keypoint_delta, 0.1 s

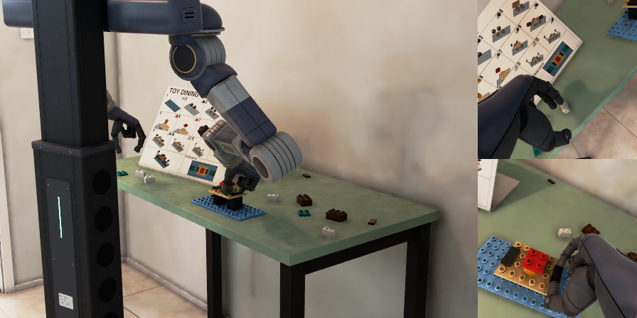R -12 601 1987, -19 95 23, 78 0 62, 16, tips 18 25 107, 18 67 108, 6 44 63, -10 43 57, -22 42 51. L -348 526 2239, 0 100 0, -93 0 -37, 41, tips 15 -18 124, 24 -75 126, 7 -75 126, -10 -40 66, -21 -39 60. Base. Camera 1413, 0 24 97, 100 1 0

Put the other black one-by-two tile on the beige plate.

R500501500497499498504499503t500496500i500504500m500500500r500499501l500500500 L500500500496500499504500502t500500500i499500500m500500500r500500500l500500500 B500500500
